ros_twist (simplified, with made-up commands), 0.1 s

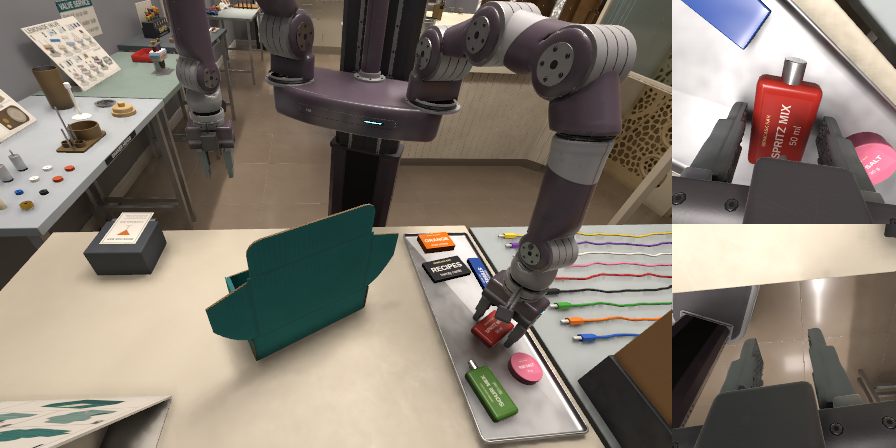R 316 -261 174, -1 0 -100, 50 -86 0, 42. L 396 435 20, 0 1 -100, 58 82 1, 63. Base. Camera 857 212 581, -74 -22 -64, -33 94 6

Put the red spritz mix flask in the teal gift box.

right_twist: {linear: {x: 0.000, y: 0.000, z: 0.000}, angular: {x: 0.00, y: 0.00, z: 0.00}}
right_gripper: {position: 0.042}
left_twist: {linear: {x: -0.003, y: 0.000, z: 0.001}, angular: {x: 0.00, y: 0.00, z: -0.04}}
left_gripper: {position: 0.063}
cmd_vel: {linear: {x: 0.000, y: 0.000}, angular: {z: 0.00}}
